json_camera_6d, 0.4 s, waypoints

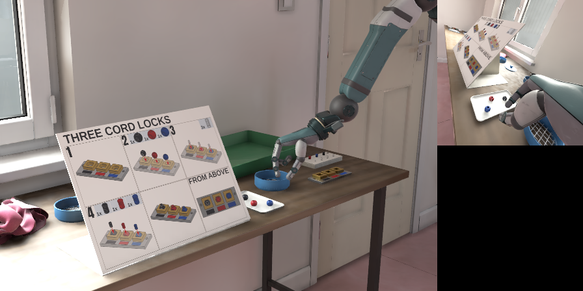R 171 74 1561, -24 97 -8, -96 -23 15, 5, tips 15 32 124, 16 61 125, 7 44 74. Base. Camera 563, 0 -96 -27
{"arm": {"position": [0.171, 0.074, 1.561], "rotation": [-0.128, -0.112, -0.985, -0.963, -0.225, 0.151], "gripper": 0.005, "thumb": [0.015, 0.032, 0.124], "index": [0.016, 0.061, 0.125], "middle": [0.007, 0.044, 0.074]}, "base": [0.000, 0.000, 0.000]}

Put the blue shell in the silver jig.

{"arm": {"position": [0.148, 0.084, 1.538], "rotation": [-0.231, -0.248, -0.941, -0.944, -0.178, 0.279], "gripper": 0.011, "thumb": [0.015, 0.029, 0.124], "index": [0.016, 0.064, 0.125], "middle": [0.007, 0.044, 0.074]}, "base": [0.000, 0.000, -0.002]}
